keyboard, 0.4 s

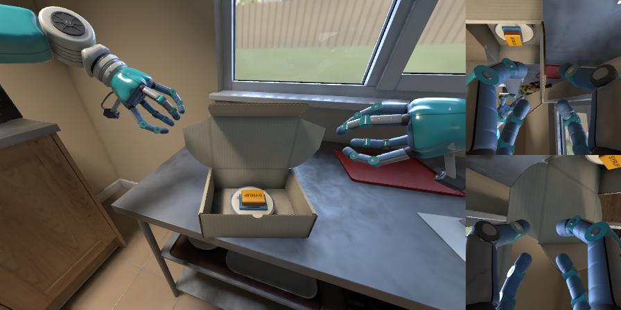R 228 123 272, -55 47 69, -80 -53 -28, 44, tips 0 -28 123, 27 0 123, 0 30 124, -28 0 123. L -145 117 361, 71 71 4, -52 49 70, 48, tips 0 30 123, 31 0 123, 0 -31 123, -31 0 123. Base. Head 0 31. Camera 344, 0 51 86, 100 0 0

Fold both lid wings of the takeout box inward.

R> d24 r20 w14 k3 q10 l3 x2 index 1 0 0 L> x1
